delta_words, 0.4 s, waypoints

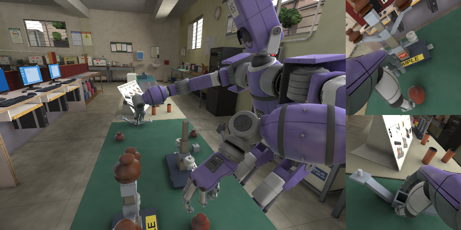R -247 435 1037, -25 97 5, 19 0 98, 25, tips 15 26 124, 24 66 125, 7 66 125, -10 40 65. L 86 352 319, 0 100 0, 89 0 46, 66, tips 15 -6 124, 24 -87 125, 6 -88 125, -10 -40 66. Base. Camera 456, 1 34 94, 100 -2 0

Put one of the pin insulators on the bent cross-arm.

R right 6 up 37 near 10 ccw 5 close 16t501518495i499493498m499491497r500500496 L right 2 down 22 near 6 tipaway 0 close 1t500500500i500501500m500501500r500500501 B500500500
